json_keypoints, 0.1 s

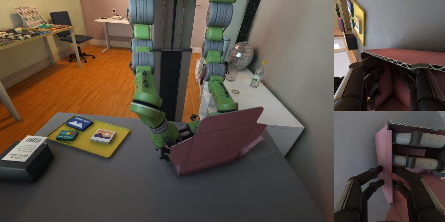R 583 -127 61, -5 43 -90, -11 89 44, 11, tips 18 -21 147, 18 6 145, -18 6 145, -18 -21 145. L 523 -108 30, 0 -77 -64, 2 64 -77, 23, tips 18 19 147, 18 -20 147, -18 -19 146, -18 18 146. Base. Camera 987 -275 541, -80 21 -57, 21 98 6
{"right": {"points": [589.5, -178.6, 169.3, 584.9, -140.6, 54.4, 581.4, -112.5, 68.2], "thumb": [18.5, -21.5, 146.9], "index": [18.4, 6.0, 144.7], "middle": [-18.4, 6.1, 145.1], "ring": [-18.4, -20.7, 145.5]}, "left": {"points": [523.8, -15.5, 106.2, 523.7, -94.3, 13.2, 522.8, -121.7, 46.2], "thumb": [18.2, 19.4, 146.7], "index": [18.4, -19.6, 146.5], "middle": [-18.4, -18.7, 146.0], "ring": [-18.4, 17.5, 146.2]}, "base": [0.0, 0.0, 0.000]}

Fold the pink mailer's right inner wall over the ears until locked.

{"right": {"points": [590.7, -178.9, 166.8, 585.7, -139.5, 52.7, 582.5, -114.0, 65.2], "thumb": [18.5, -19.2, 145.2], "index": [18.4, 4.9, 144.3], "middle": [-18.4, 5.1, 145.0], "ring": [-18.4, -17.4, 144.5]}, "left": {"points": [523.7, -16.8, 94.5, 521.2, -95.5, 1.4, 521.0, -123.0, 34.6], "thumb": [18.2, 19.9, 146.0], "index": [18.4, -19.2, 146.4], "middle": [-18.4, -38.7, 150.0], "ring": [-18.4, 52.6, 148.3]}}
